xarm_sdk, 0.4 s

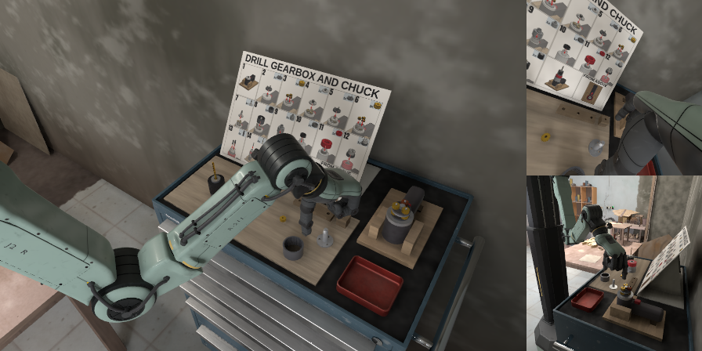R 603 -214 93, 0 0 -100, 97 -24 0, 63, tips 19 2 149, 20 115 150, 8 53 89, -13 48 79. Base. Camera 130 -502 711, 53 52 -67, 67 -74 -5
arm.set_servo_cartesian([603.3, -214.4, 93.0, -180.0, -0.1, 76.2])
arm.set_gripper_position(465)
arm.move_thumb(19.4, 1.7, 148.8)
arm.move_index(19.7, 114.6, 150.2)
arm.move_middle(7.7, 52.8, 89.4)
arm.move_ring(-13.5, 48.3, 79.4)
base.move(0.0, 0.0, 0.0)

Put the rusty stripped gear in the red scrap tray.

arm.set_servo_cartesian([620.3, -230.0, 106.6, -180.4, 0.0, 60.7])
arm.set_gripper_position(284)
arm.move_thumb(21.4, 20.2, 133.5)
arm.move_index(19.8, 98.1, 142.9)
arm.move_middle(7.7, 52.8, 89.3)
arm.move_ring(-13.5, 48.3, 79.5)
